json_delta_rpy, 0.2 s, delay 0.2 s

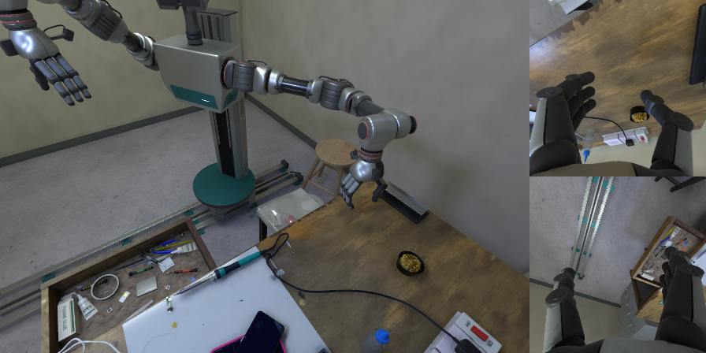R 628 15 1156, 0 0 -100, 0 100 0, 126, tips 0 -75 145, 23 74 147, 0 74 147, -23 74 147. L 348 839 863, 15 15 -98, -55 84 4, 68, tips 0 44 145, 23 -41 147, 0 -42 147, -23 -41 147. Base. Camera 934 787 1437, -65 -32 -69, -46 89 1

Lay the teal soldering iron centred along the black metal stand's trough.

{"left": {"position": {"x": 35.4, "y": -27.6, "z": -0.2}, "rotation": {"roll": -0.3, "pitch": 1.0, "yaw": -8.1}}}
